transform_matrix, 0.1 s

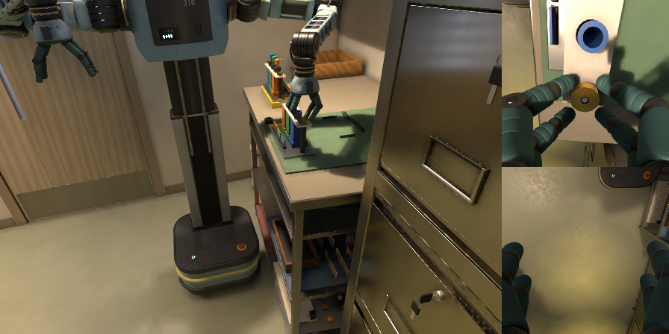R 303 -329 1209, 0 0 -100, 0 100 0, 112, tips 19 -66 131, 19 66 131, -19 66 131, -19 -66 131. L 375 335 1012, 0 1 -100, -1 100 1, 19, tips 19 18 131, 19 -17 131, -19 -18 131, -19 18 131. Base. Camera 1253 -18 1402, -84 16 -52, 22 97 -6
right matrix: -1.000 0.000 -0.002 0.303 0.000 1.000 0.000 -0.329 0.002 0.000 -1.000 1.209; gripper: 0.112; thumb: 0.019 -0.066 0.131; index: 0.019 0.066 0.131; middle: -0.019 0.066 0.131; ring: -0.019 -0.066 0.131
left matrix: -1.000 -0.010 0.001 0.375 -0.010 1.000 0.006 0.335 -0.002 0.006 -1.000 1.012; gripper: 0.019; thumb: 0.019 0.018 0.131; index: 0.019 -0.017 0.131; middle: -0.019 -0.018 0.131; ring: -0.019 0.018 0.131
base: 0.000 0.000 0.000

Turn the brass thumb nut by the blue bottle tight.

left matrix: -1.000 -0.030 0.001 0.375 -0.030 1.000 0.006 0.335 -0.002 0.006 -1.000 1.011; thumb: 0.019 0.017 0.131; ring: -0.019 0.017 0.131
